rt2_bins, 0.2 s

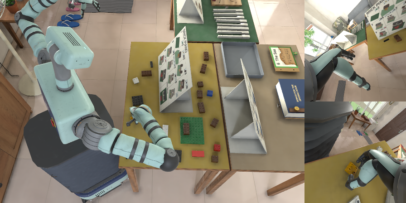R 309 -92 791, -9 -5 -99, 14 99 -6, 27, tips 13 12 90, 13 66 91, 5 36 62. L 350 438 1122, 0 0 -100, -100 0 0, 81, tips 13 10 103, 18 -89 104, 3 -90 105. Base. Camera 78 -683 2014, 26 44 -86, 86 -51 0

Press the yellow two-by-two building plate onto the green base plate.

0 128 128 120 128 128 128 172 128 128 128 128 128 128 128 128 128 128 128 128 128 128 128 0 128 128 128 128 128 128 128 128 128 128 128 128
